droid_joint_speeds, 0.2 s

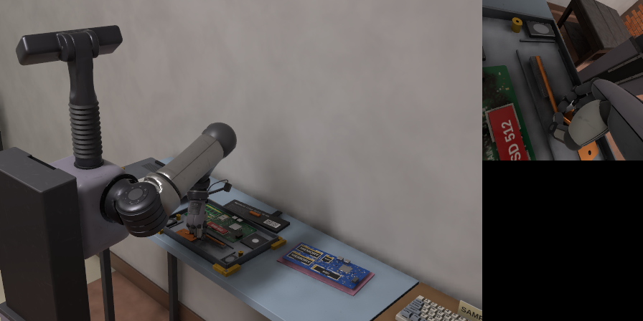R joints 112 2 40 88 135 69 35, 421 -19 15, 24 -3 -97, -90 -39 -21, 0, tips 15 30 90, 17 46 92, 6 38 52, -8 36 47. Torso joints 742. Base. Camera -699 -1060 991, 70 57 -43, 64 -77 3

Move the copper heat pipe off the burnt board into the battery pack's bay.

[0.00, 0.00, 0.00, 0.01, 0.00, 0.00, 0.00, 0.94, -0.003, -0.019, 0.001, -0.006, 0.024, 0.001, 0.000, 0.000, 0.000, 0.000, 0.000, 0.000, 0.000, 0.000, 0.000, 0.00]
